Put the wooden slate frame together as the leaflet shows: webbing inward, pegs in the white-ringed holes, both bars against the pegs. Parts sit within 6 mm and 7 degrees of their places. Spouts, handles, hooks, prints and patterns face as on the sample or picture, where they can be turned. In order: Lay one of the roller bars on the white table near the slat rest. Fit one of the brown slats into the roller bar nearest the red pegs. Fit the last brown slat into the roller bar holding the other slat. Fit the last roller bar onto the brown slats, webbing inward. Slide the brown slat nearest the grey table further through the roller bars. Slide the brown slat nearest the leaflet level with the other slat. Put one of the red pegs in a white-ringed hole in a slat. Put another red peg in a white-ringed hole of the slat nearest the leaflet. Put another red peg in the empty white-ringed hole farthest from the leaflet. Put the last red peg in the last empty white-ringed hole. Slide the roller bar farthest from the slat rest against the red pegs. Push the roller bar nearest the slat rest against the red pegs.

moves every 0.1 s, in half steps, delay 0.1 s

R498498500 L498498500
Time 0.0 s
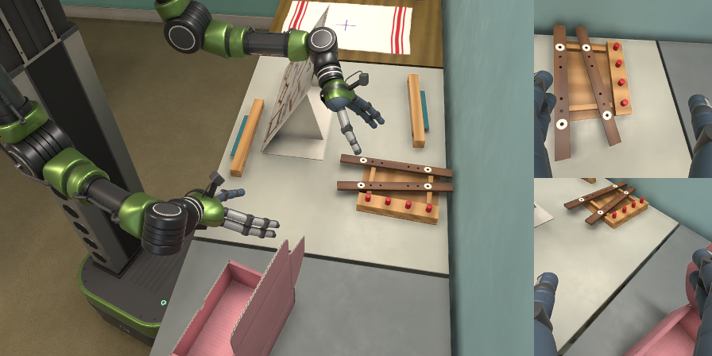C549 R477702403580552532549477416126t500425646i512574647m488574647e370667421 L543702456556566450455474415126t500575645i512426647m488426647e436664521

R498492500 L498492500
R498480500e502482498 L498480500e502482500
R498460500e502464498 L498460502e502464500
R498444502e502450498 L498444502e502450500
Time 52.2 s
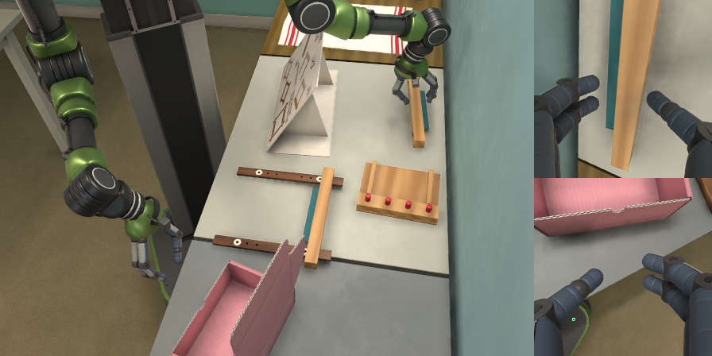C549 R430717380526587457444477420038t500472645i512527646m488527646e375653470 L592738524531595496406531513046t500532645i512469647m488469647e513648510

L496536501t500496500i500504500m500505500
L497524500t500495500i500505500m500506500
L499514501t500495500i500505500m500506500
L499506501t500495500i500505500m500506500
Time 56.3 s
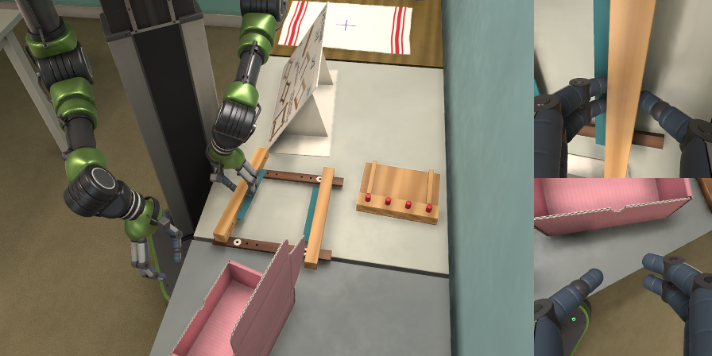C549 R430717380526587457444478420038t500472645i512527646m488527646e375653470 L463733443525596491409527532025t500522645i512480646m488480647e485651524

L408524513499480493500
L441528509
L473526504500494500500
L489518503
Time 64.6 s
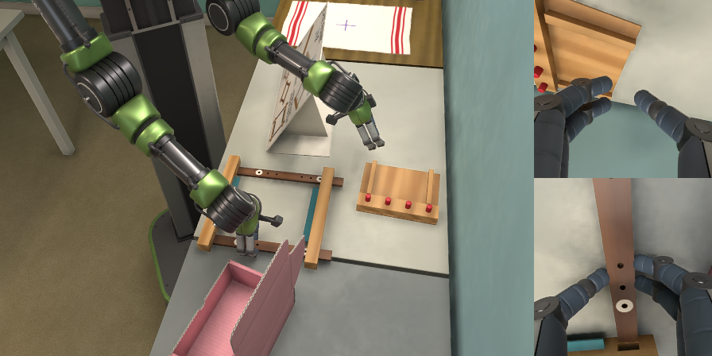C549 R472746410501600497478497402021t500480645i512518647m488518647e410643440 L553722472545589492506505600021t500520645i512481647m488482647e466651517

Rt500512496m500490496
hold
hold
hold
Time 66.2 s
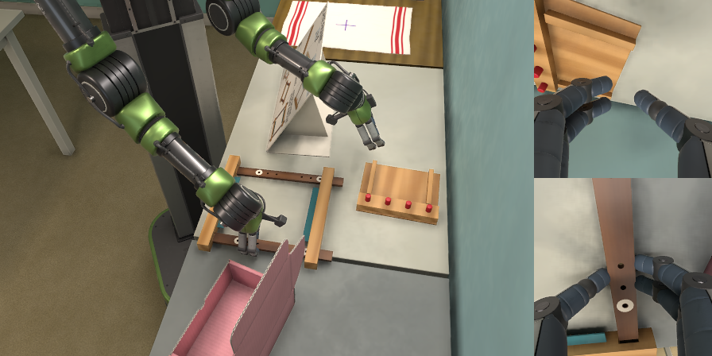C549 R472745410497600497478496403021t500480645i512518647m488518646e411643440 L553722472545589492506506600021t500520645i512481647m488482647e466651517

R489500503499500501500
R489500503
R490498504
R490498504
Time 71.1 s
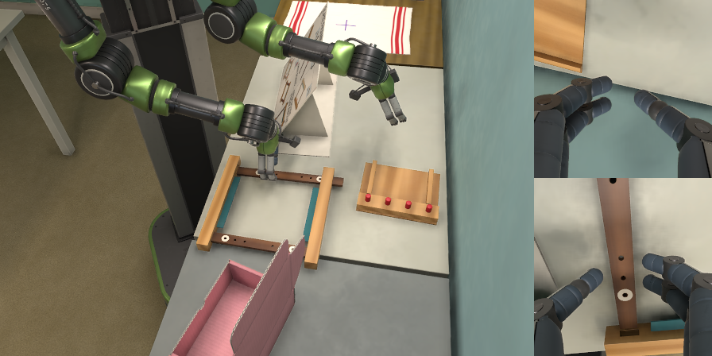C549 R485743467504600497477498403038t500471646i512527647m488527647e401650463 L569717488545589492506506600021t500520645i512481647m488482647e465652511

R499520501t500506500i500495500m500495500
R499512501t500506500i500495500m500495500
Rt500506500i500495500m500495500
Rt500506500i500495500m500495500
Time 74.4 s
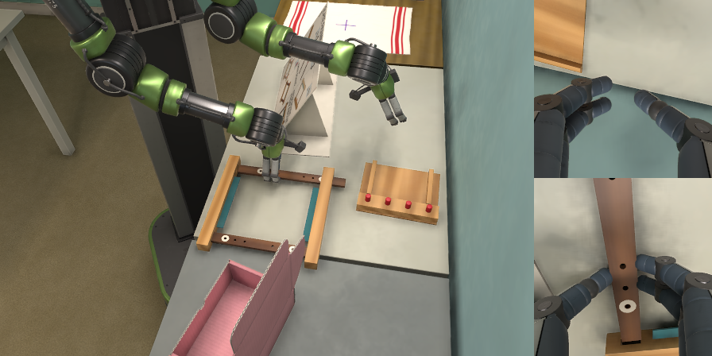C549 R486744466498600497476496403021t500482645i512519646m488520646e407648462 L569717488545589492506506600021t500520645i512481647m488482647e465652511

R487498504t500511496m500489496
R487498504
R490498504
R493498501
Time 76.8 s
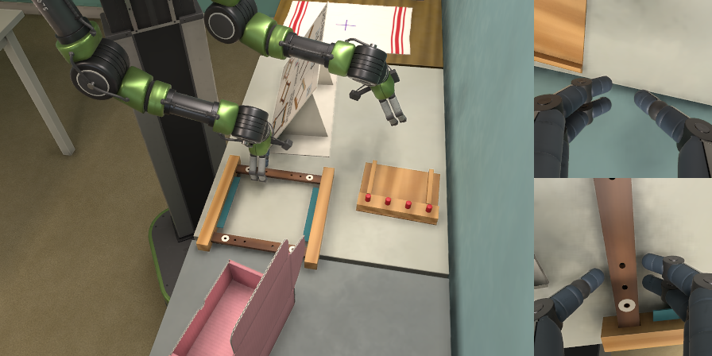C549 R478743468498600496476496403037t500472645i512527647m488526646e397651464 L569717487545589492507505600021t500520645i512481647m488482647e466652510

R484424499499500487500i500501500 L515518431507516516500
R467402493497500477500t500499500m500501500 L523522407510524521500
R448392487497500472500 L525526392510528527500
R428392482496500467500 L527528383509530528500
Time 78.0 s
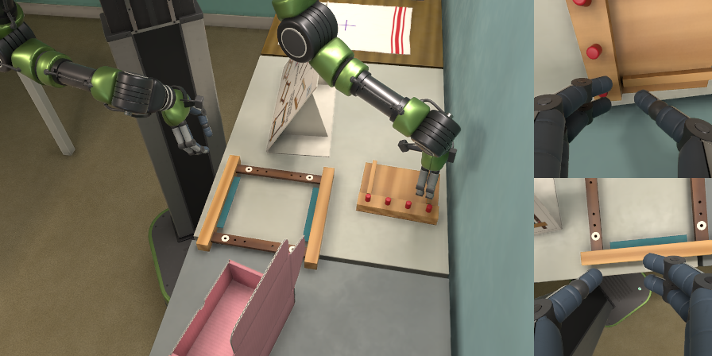C549 R441703458545589492477503403040t500471645i512528647m488528646e338642489 L581732434499600492550507586021t500520645i512481647m488482647e512644476

R462498493497500492500 L506506472499508507500
R482500496499500496500 L503502489499504504500
L501500496
hold
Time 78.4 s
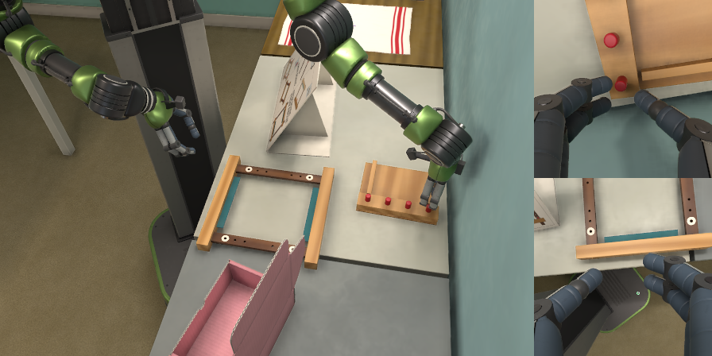C549 R437703457549587491477503403040t500471645i512528647m488528646e337640495 L582733430495600492553510584021t500520645i512481647m488482647e516641472

hold
hold
L499510501i500501500m500501500
L497522503t500497499i500503499m500503499
L499530501t500497500i500503500m500502500
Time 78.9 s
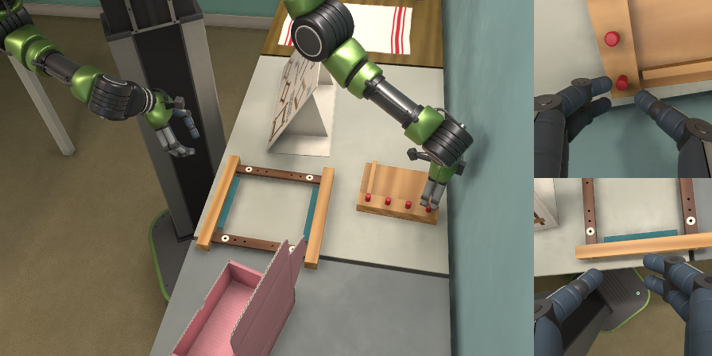C549 R437703457549587491477503403040t500471645i512528647m488528646e337640496 L582734430495599492553510584021t500520645i512482647m488482647e517640471

L497532500t500498499i500502499m500502499
L497524500t500499500i500502500m500502500
L497516500t500497500i500504500m500504500
L499508501t500497501
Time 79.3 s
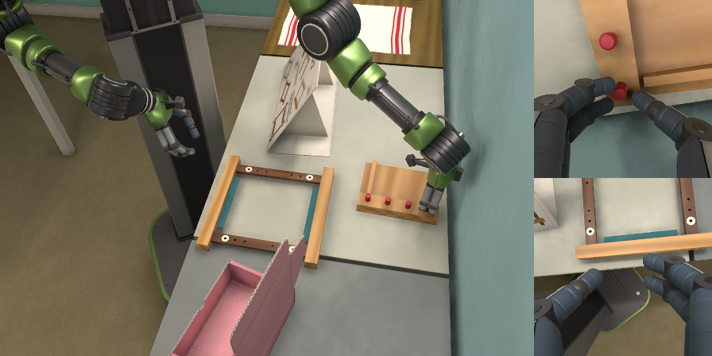C549 R437703457549587491477503403040t500471645i512528647m488528646e337640495 L582739430495599492553510584015t500517645i512485646m488485646e520637469

Lt500497501i500504500m500504500
Lt500496500i500504500m500504500
Lt500495500i500504500m500504500
Lt500495500i500504500m500504500
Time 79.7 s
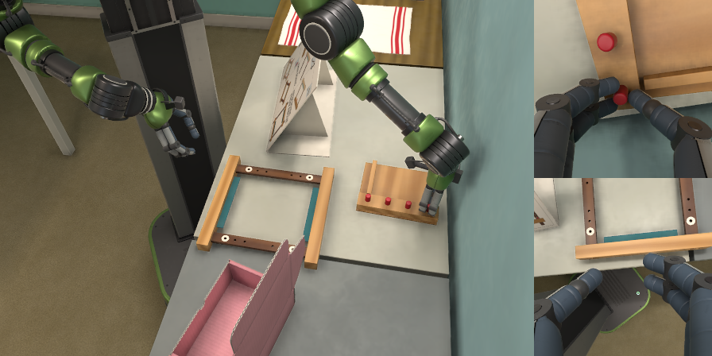C549 R437703457549587491477503403040t500471645i512528647m488528646e337640495 L582740430495600492553510584007t500513645i512489646m488489646e521637468

L499496501t500499500i500501500m500501500
L497484503t500497498i500503498m500503498
R499500501501500499500 L496470501t500493496i500507497m500506497
L483452497501502499500t500490495i500508497m500507497
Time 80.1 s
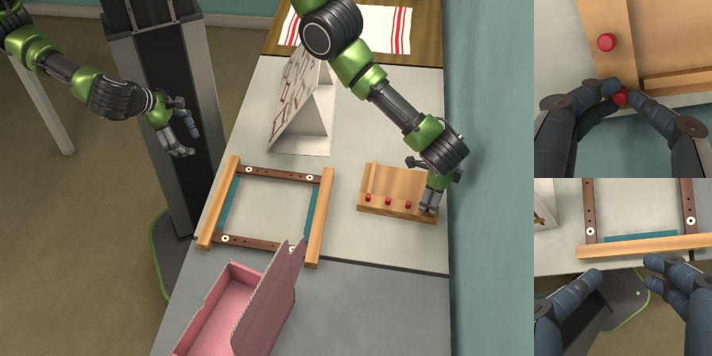C549 R437703457549587491477503403040t500471645i512528647m488528646e338640496 L582739430495600492553510584004t500511645i512490646m488491646e519638470

L462442490
L426446480500506500500i500508497
L394458473500506500500
L373474466500508500500t500492497
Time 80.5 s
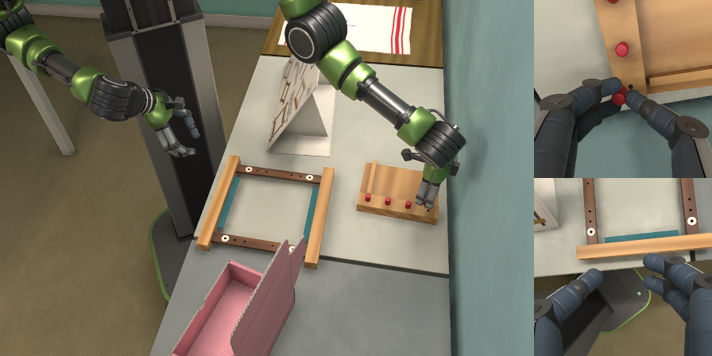C549 R437703457549587492477504403040t500471645i512528647m488528646e338640496 L577731428495600492554509583002t500510644i512490646m488492646e511643474

L366484465500508500500
L364490463499508501500
L366494465500508503500
L366498465500508503500
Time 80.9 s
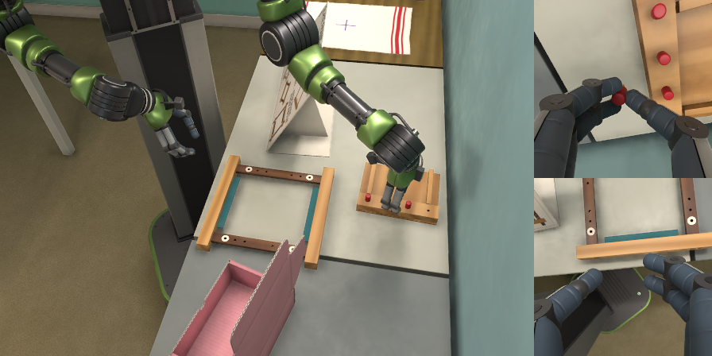C549 R437703457550587492477504403040t500471645i512528647m488528646e338640496 L552727421495600492559509580002t500510644i512490646m488492646e495650481

L366500465499508501500
L366502465499508501500
L366504465499508501500
L367508463
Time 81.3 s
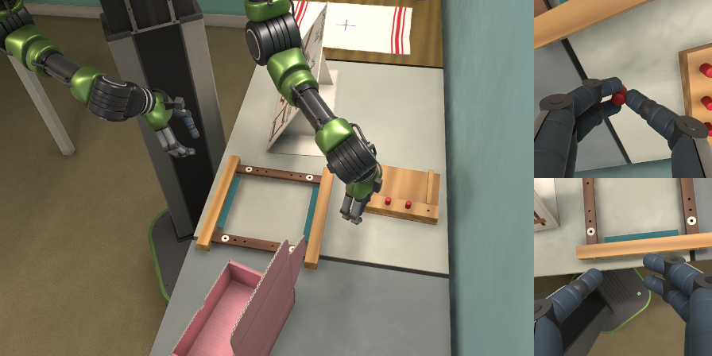C549 R437703457549587492477504403040t500471645i512528647m488528646e338640496 L528727415495600493563509577002t500510644i512490646m488492646e488651483

L368510465500506503500
L374516468501508501500
L384520469
L415526477499506501500
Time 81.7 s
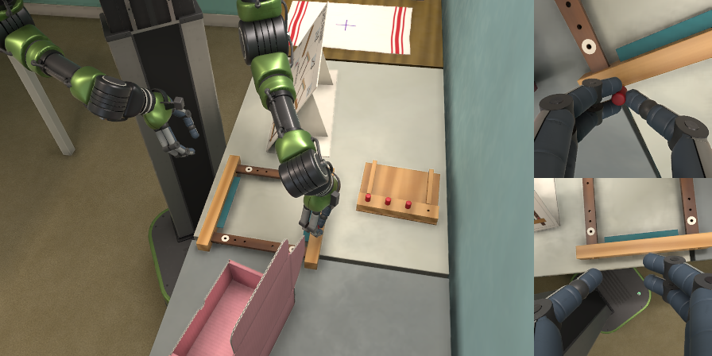C549 R437703457550587492477504403040t500471645i512528647m488528646e338640496 L506730408494600493566509575002t500510644i512490646m488492646e484651481

L449530486
L477528494499502501500
L492520500
L499510501i500509496
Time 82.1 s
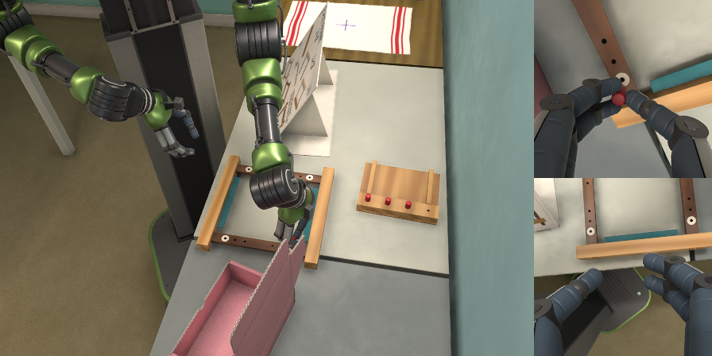C549 R437703457550586492477504403040t500471645i512528647m488528646e338640496 L497735406494600493567509574002t500510644i512490646m488492646e482650478

hold
hold
hold
hold
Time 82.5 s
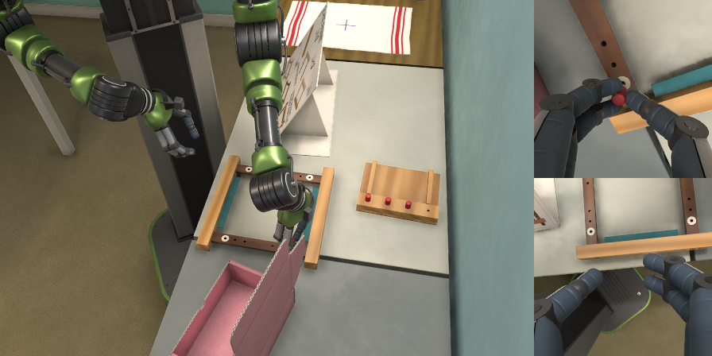C549 R437703457550586492477504403040t500471645i512528647m488528646e338640496 L497736406494600493567509574002t500510644i512491646m488492646e482650478

hold
R501500504
L503498503
hold
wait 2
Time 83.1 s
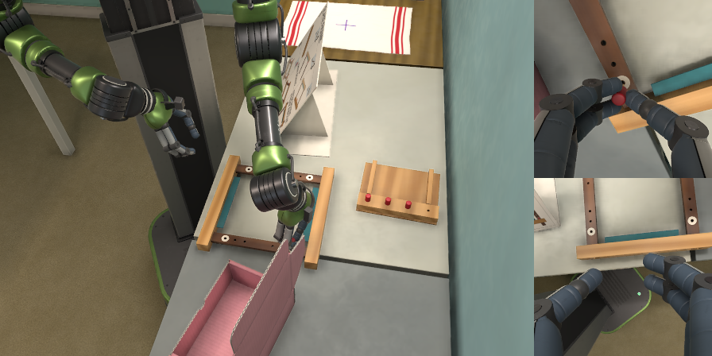C549 R437703457550586492477504403040t500471645i512528647m488528646e338640496 L497735406494600493567509573002t500510644i512491646m488492646e482650478

L499502501500500497500
L499506501
L499510501500500497500
L499510501
L499510501
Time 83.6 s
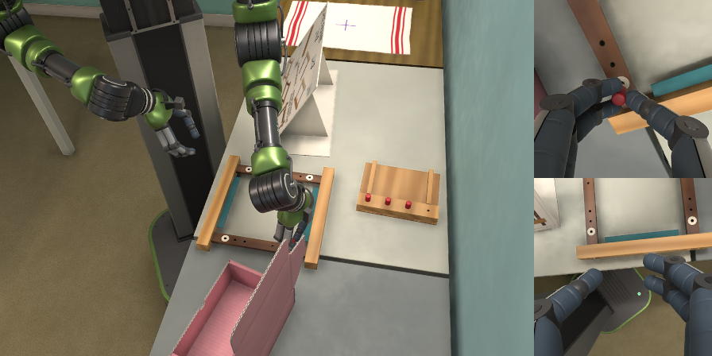C549 R437703457550586492477504403040t500471645i512528647m488528646e338640496 L497737406495600493567508574002t500510644i512491646m488492646e482650477

L499508501
hold
L500502503
hold
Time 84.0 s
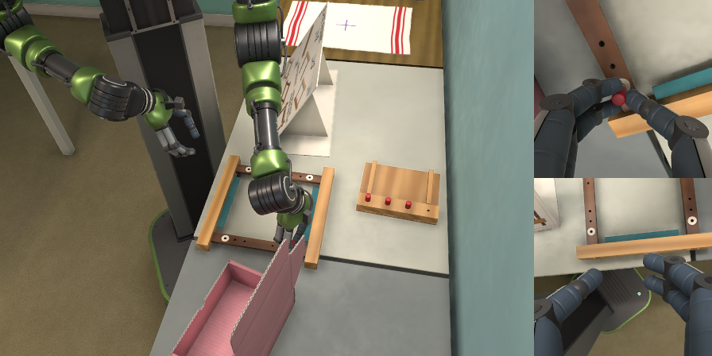C549 R437703457550586492477504403040t500471645i512528647m488528646e338640496 L497738406495600493567508574002t500510644i512491646m488492646e482650477

hold
L500508503
L500514503
L501518501
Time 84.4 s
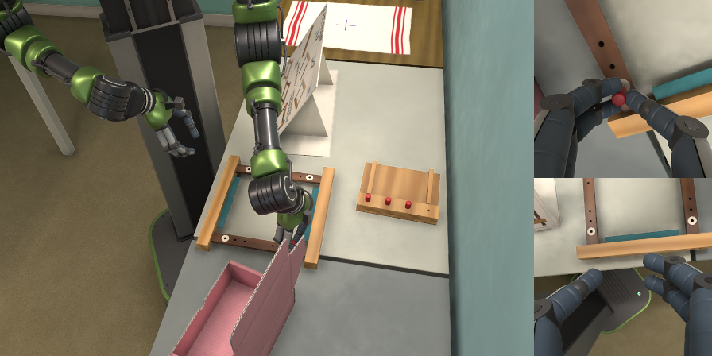C549 R437703457550586492477504403040t500471645i512528647m488528646e338640496 L497739406495600493567508574002t500510644i512491646m488492646e482650477

L501520501501500499500
L500520503
L500518503t500495498i500507497m500503499
Lt500498499i500502499m500501499
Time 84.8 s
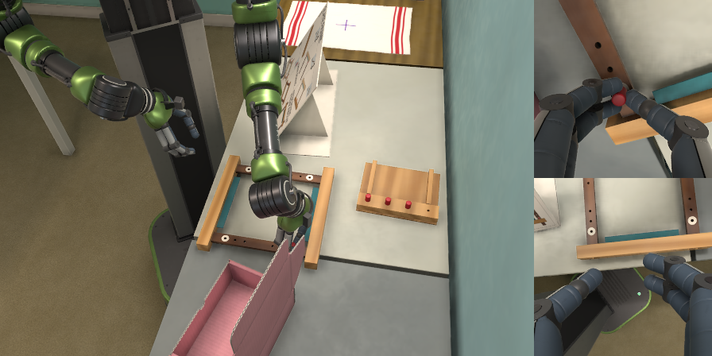C549 R437703457550586492477504403040t500471645i512528647m488528646e338640496 L497741406496600494567508574001t500510644i512491646m488492645e482649475

Lt500501500i500499500m500499500
Lt500503500i500498500m500498500
Lt500504501i500497500m500497500
Lt500506501i500496500m500495500
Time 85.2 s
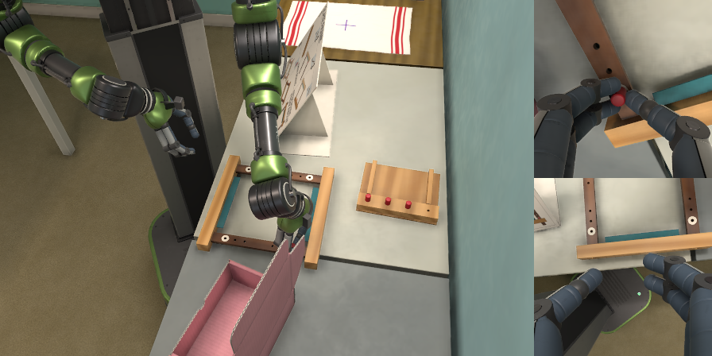C549 R437703457550586492477504403040t500471645i512528647m488528646e338640496 L497742406496600494567507574003t500510643i512489646m488491645e482649475

Lt500511502i500492501m500491501
Lt500513503i500491501m500490502
Lt500514503i500491501m500494501
Lt500514504
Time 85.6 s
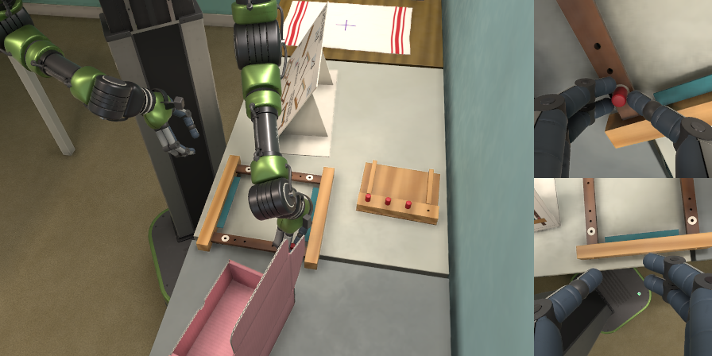C549 R437703457550586492477504403040t500471645i512528647m488528646e338640496 L497742406496600494567507574016t500515643i512482646m488482646e482649474

Lt500513504i500500501m500500501
Lt500513504i500502500m500501500
L503508506t500513504i500503500
Lt500500501
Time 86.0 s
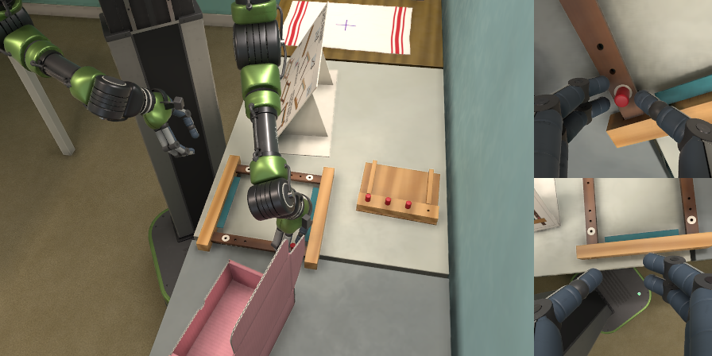C549 R437703457550586492477504403040t500471645i512528647m488528646e338640496 L497742406496600494567507574030t500527647i512479647m488481647e482649474

Lt500494499i500503500
Lt500493498i500504500
R500498500 L501504504
R496498493499500501500 L501494504
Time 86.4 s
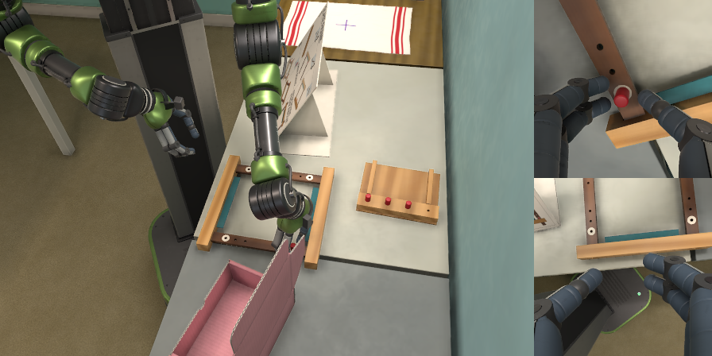C549 R437703457550586492477504403040t500471645i512528647m488528646e338640496 L497742406495600493567508574025t500522646i512479647m488481647e482649475

R490498482494502503500 L506480506t500499500i500505500
R479500462489504503500 L525464511500496500500
R470500448484504504500 L551454520500492500500i500501500
R467500445484504504500 L581458535500488500500i500498500
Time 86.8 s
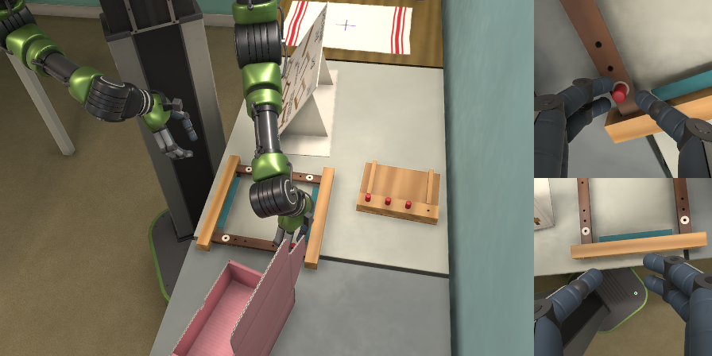C549 R435703454549587489476501403040t500471645i512528647m488528646e339640498 L498739406496600494567508574021t500520645i512483647m488481647e483650476

R472500455486504506500 L602468542500486500500
R482500470 L616480548500484500500
R489500483494502503500 L620488547500484500500
L622492548500484500500
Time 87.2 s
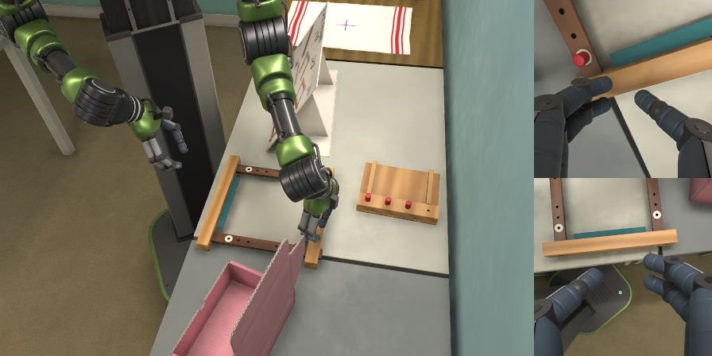C549 R430703445546587481474493404040t500471645i512528647m488528646e345640504 L517733413495600493560508580022t500520645i512481647m488481647e487651483

L620496547500484500500
L619496548499484499500
L619498548499484499500
L620500549499484499500
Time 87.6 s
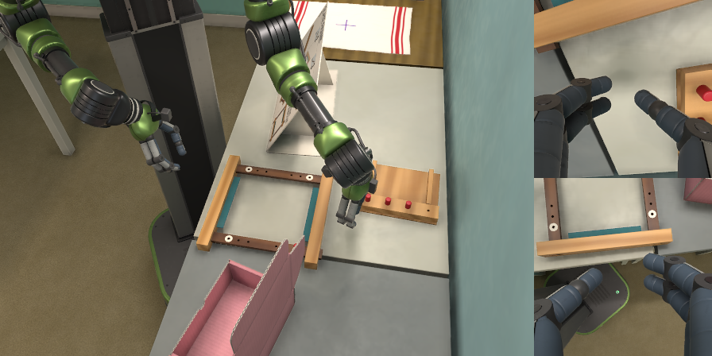C549 R430703444546587480474492404040t500471645i512528647m488528646e346640504 L538732421495600492552509585022t500520645i512481647m488481647e492651483

L619502548500482500500
L616506548500484500500
R500498500 L609506544500484500500
L589506535500488500500
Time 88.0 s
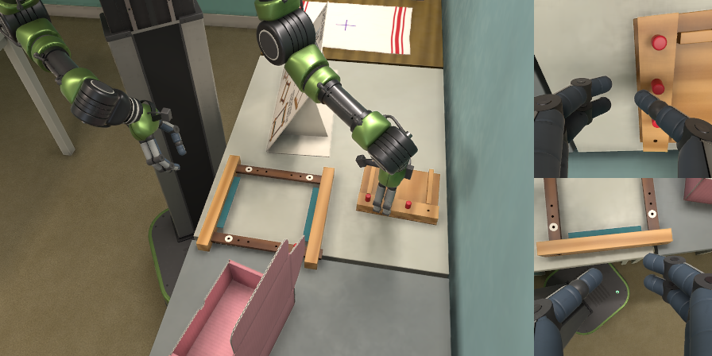C549 R430703444546587480474492404040t500471645i512528647m488528646e346640504 L556733428495600491544510589022t500520645i512481647m488481647e499649481

L566504527501490499500
L540502517
L521500510
hold
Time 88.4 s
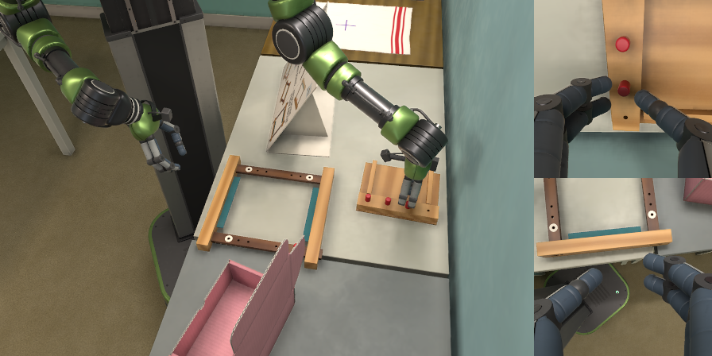C549 R430703444546587480474492404040t500471645i512528647m488528646e346640504 L570734433496600491538510592022t500520645i512481647m488481647e507646478

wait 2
L499498501
hold
Lt500497500i500503500m500503500
L497506500497500500500t500497499i500503499m500502499
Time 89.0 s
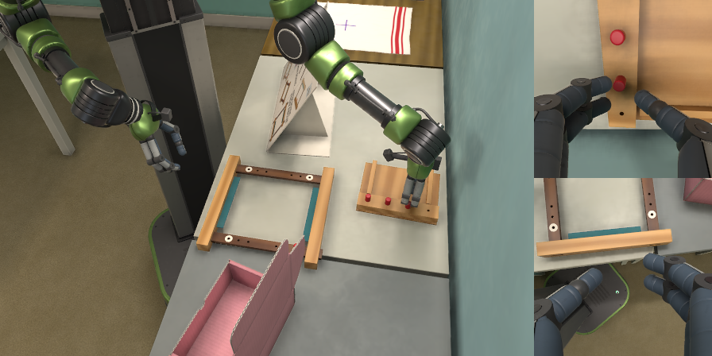C549 R430703444546587480474492404040t500471645i512528647m488528646e346640504 L570734434496600492538509592021t500519645i512481647m488482647e507646478

L494516500t500498500i500503500m500502500
L494524500t500497499i500502499m500502499
L496526501t500498500i500502500m500502500
L499522501500498500500t500496500i500504500m500504500
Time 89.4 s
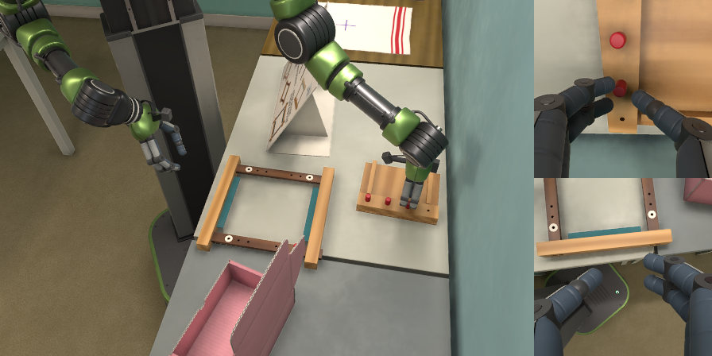C549 R430703444546587480474492404040t500471645i512528647m488528646e346640504 L570738433496599490538510592015t500516645i512484646m488484646e508645477

L499516501t500497501m500503501
Lt500496501i500504501m500504501
Lt500496500i500504500m500504500
Lt500495500i500505500m500505500
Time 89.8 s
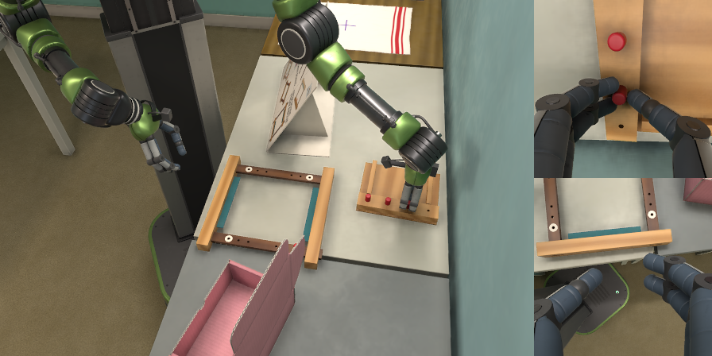C549 R430703444546587480474492404040t500471645i512528647m488528646e346640504 L570740433496599491537510592007t500512646i512488647m488488647e509645476

Lt500499500i500506500m500506500
Lt500496498i500503499m500503499
R499500501 L499496501t500492496i500505497m500505497
L499486501t500488494i500507496m500507496
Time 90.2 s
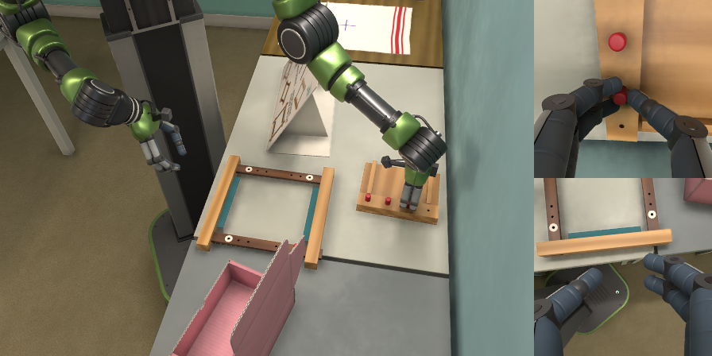C549 R430703444546587480474492404040t500471645i512528647m488528646e346640504 L570740433496599491537510592003t500511645i512490647m488490647e509645476

L497470503
L492450506t500490496i500507497m500508497
L480434511m500509496
L453430524
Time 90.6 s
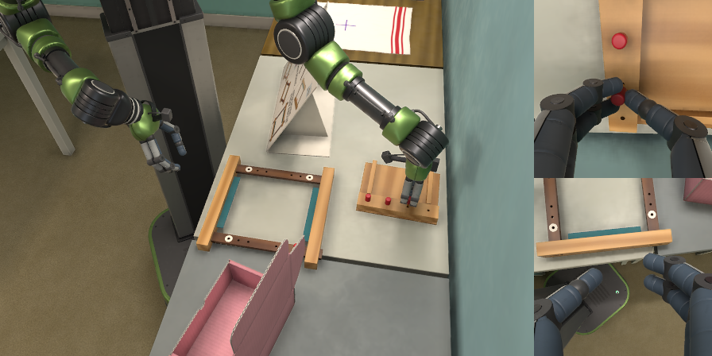C549 R430703444546587480474492404040t500471645i512528647m488528646e346640504 L569733434496599490537510592001t500509645i512491646m488490647e505647480

L422436538
L397450550
L384464554
L380480558
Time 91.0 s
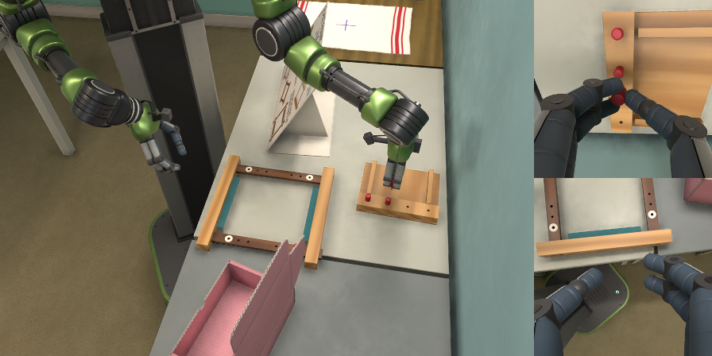C549 R430703444546587480474492404040t500471645i512528647m488528646e346640504 L554723441497599490537510592001t500509645i512491646m488490646e491652492

L377492558
L378500560
L380508558
L381516557
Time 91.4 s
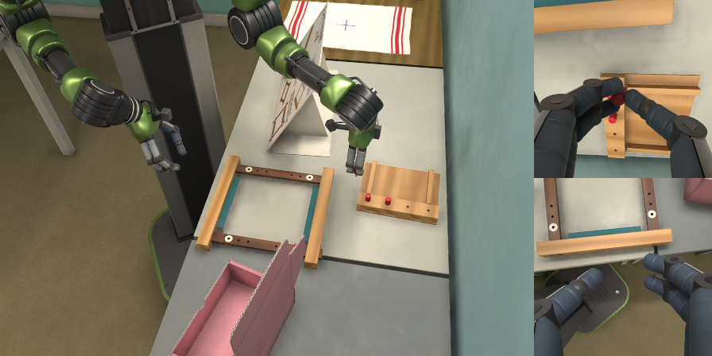C549 R430703444546587480474492404040t500471645i512528647m488528646e346640504 L533723451497599490537510592001t500509645i512491646m488490646e477653508

L383524555
L394534552
L410544545
L439548530
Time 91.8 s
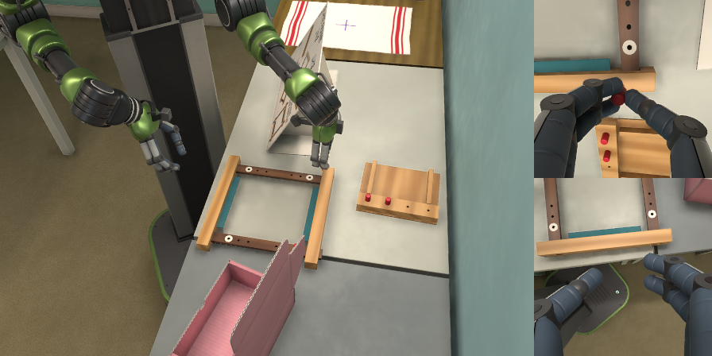C549 R430703444546587480474492404040t500471645i512528647m488528646e346640504 L516727459497600491537510592001t500509645i512491646m488490646e471652520

L467546516
L487534504
L497522500
L499510499
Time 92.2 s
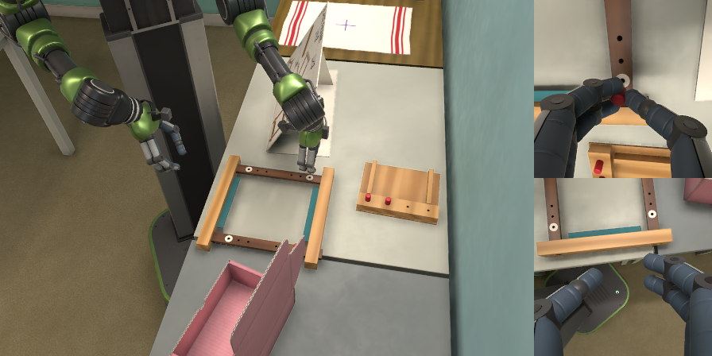C549 R430703444546587480474492404040t500471645i512528647m488528646e346640504 L510735462496599491537510592001t500509645i512491646m488490646e470651525

hold
hold
hold
L501502501
L501506501499500499500
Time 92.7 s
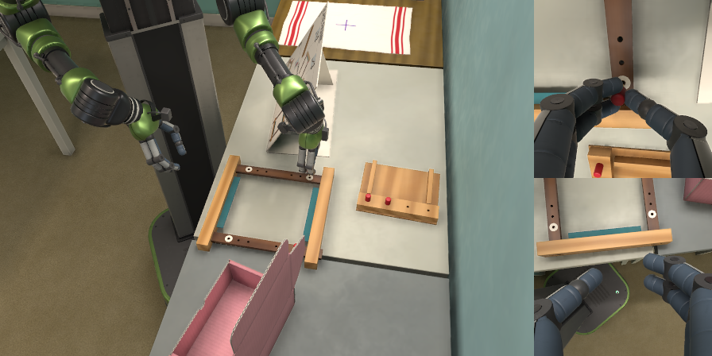C549 R430703444546587480474492404040t500471645i512528647m488528646e346640504 L510735462496599490537510592001t500509645i512491646m488490646e470651525

L501508501
L499510501
L500510500
L500510500
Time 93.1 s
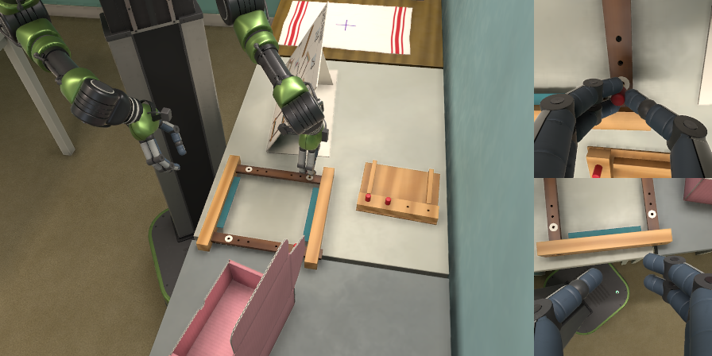C549 R430703444546587480474492404040t500471645i512528647m488528646e346640504 L510737462497599490537511592001t500509645i512491646m488490646e471651525

L500510500
hold
L499504501
hold
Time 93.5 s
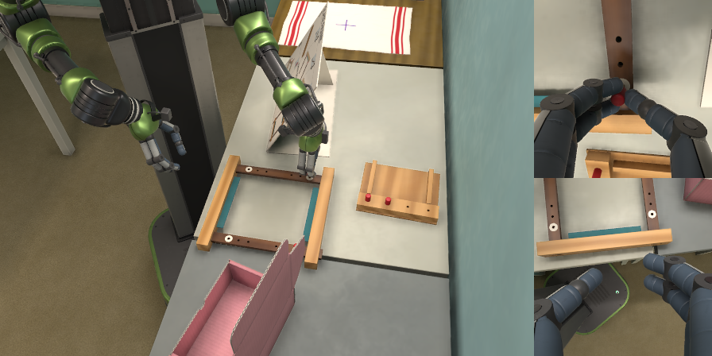C549 R430703444546587480474492404040t500471645i512528647m488528646e346640504 L510738462497599490537511592001t500509645i512491646m488490646e471651524

hold
L500510500
L500516500
L500522500
